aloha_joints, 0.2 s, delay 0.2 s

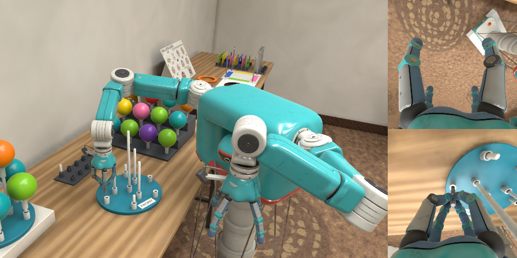R joints 84 63 -88 101 -86 73 74, 476 -274 847, 0 0 -100, -93 36 0, 4, tips 0 -9 123, 11 0 123, 0 9 123, -7 0 123. L joints 81 72 -43 100 -77 115 -40, 439 332 1083, 0 0 -100, 0 -100 0, 126, tips 0 73 123, 73 0 123, 0 -73 123, -73 0 123. Torso joints 383. Base. Camera 934 735 1602, -59 -68 -43, -78 62 7
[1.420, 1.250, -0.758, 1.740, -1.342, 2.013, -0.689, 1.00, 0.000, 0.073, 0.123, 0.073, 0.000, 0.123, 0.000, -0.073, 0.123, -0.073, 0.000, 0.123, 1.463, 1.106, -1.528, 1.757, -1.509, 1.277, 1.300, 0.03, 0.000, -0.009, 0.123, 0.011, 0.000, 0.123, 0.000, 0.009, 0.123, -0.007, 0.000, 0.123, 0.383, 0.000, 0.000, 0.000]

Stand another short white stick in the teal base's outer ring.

[1.419, 1.250, -0.758, 1.740, -1.342, 2.013, -0.690, 1.00, 0.000, 0.073, 0.123, 0.073, 0.000, 0.123, 0.000, -0.073, 0.123, -0.073, 0.000, 0.123, 1.450, 1.098, -1.534, 1.770, -1.523, 1.263, 1.319, 0.00, 0.000, 0.003, 0.117, -0.007, -0.001, 0.112, 0.000, -0.007, 0.113, 0.010, -0.001, 0.113, 0.383, 0.000, 0.000, 0.000]
